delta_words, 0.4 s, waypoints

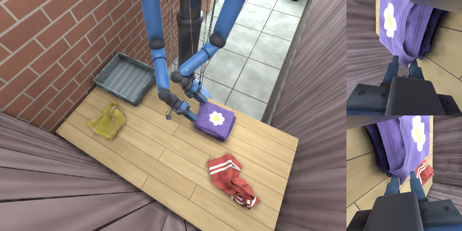R 93 877 378, 73 55 -41, 48 -83 -27, 26. L 161 876 497, 73 55 -41, -48 83 27, 26. Base. Camera 977, -3 91 41, 100 3 0

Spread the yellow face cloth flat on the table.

R left 19 up 9 away 11 tipaway 1 tipleft 2 L left 19 up 10 away 10 tipaway 1 tipleft 2 B500500500
